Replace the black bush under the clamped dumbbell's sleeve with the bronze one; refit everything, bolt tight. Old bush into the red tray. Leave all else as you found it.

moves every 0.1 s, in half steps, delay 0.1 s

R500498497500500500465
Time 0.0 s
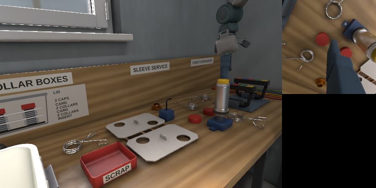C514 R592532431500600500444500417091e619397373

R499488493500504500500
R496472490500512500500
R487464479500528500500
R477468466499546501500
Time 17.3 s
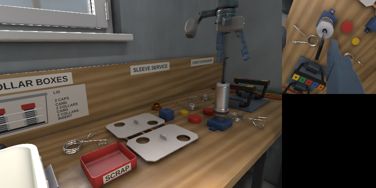C514 R576513409500600500420500560072e618385351

R503496438500492500500
R525496455500492500500
R545498477500492500500
R554498505500492500500
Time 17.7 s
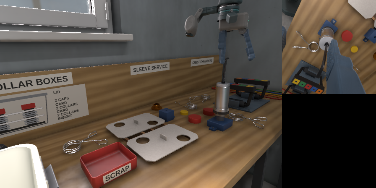C514 R578513398500600500417500556072e621382346

R554496531500492500500
R541498552500492500500
R523498562500492500500
R499498558499492499500
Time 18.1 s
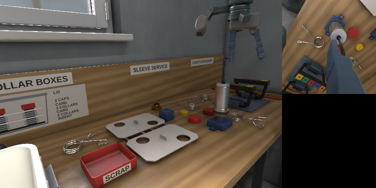C514 R587513406500600500414500551072e624383350

R476498544501494499500
R459498519501494499500
R449496489501492501500
R452496463500492500500
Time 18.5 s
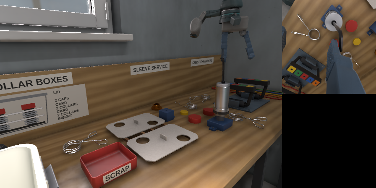C514 R582513414500600500411501546072e620386354

R460496444500492500500
R480498435500492500500
R505496435501492501500
R528496452501492501500
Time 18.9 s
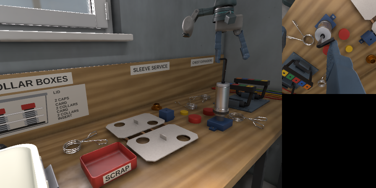C514 R575513403501600500409501541072e619384348

R544496473499492501500
R550498504499492501500
R550498532500492500500
R538498552499494499500
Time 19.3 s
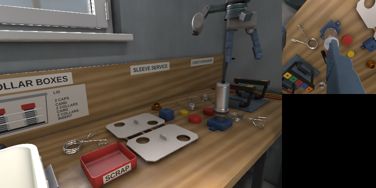C514 R583513400499600500406499535072e624382346

R520498565499494499500
R497498562500492500500
R476498547501492499500
R459498521501492499500
